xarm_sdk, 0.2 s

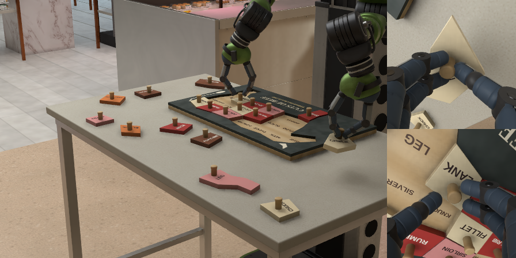R 212 -164 908, -3 10 -99, -65 75 9, 20, tips 0 -19 145, 12 18 146, -12 19 147. L 334 371 955, 17 -22 -96, -56 78 -28, 3, tips 0 10 145, 12 -11 147, -12 -8 147. Base. Camera 1424 1324 1475, -54 -77 -34, -82 58 -2
right.set_servo_cartesian([212.3, -164.1, 907.5, 174.6, 2.1, -139.5])
right.set_gripper_position(133)
right.move_thumb(0.0, -18.6, 145.3)
right.move_index(11.5, 17.8, 146.4)
right.move_middle(-11.5, 18.8, 146.6)
left.set_servo_cartesian([333.6, 371.3, 955.4, -164.0, 0.5, -143.9])
left.set_gripper_position(19)
left.move_thumb(0.0, 10.0, 145.4)
left.move_index(11.5, -11.3, 146.9)
left.move_middle(-11.5, -8.5, 146.8)
base.move(0.0, 0.0, 0.0)

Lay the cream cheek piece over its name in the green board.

right.set_servo_cartesian([215.5, -170.5, 931.2, 174.8, 1.3, -141.8])
right.set_gripper_position(146)
right.move_thumb(0.0, -19.6, 145.3)
right.move_index(11.5, 18.7, 146.5)
right.move_middle(-11.5, 19.1, 146.5)
left.set_servo_cartesian([342.5, 348.1, 971.2, -155.3, 0.6, -123.7])
left.set_gripper_position(0)
left.move_thumb(0.0, 4.5, 143.4)
left.move_index(11.5, -5.8, 144.9)
left.move_middle(-11.5, -4.2, 145.0)
base.move(0.2, 0.1, 0.0)
